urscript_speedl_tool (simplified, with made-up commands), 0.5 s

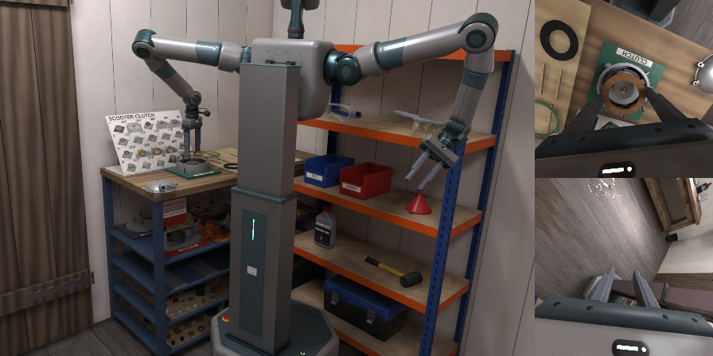R 523 426 1487, -61 71 -35, -78 -60 16, 42. L -344 505 2154, 0 100 0, -29 0 -96, 101. Base. Camera 1470, 1 28 96, 100 -4 0

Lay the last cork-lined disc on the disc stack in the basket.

right: speedl(in_tool([0.000, 0.000, 0.000, 0.00, 0.00, 0.00]), a=5)
right: rq_move(170)
left: speedl(in_tool([-0.001, -0.001, 0.034, 0.00, 0.00, 0.00]), a=5)
left: rq_move(74)
set_base([0.000, 0.000, 0.000])
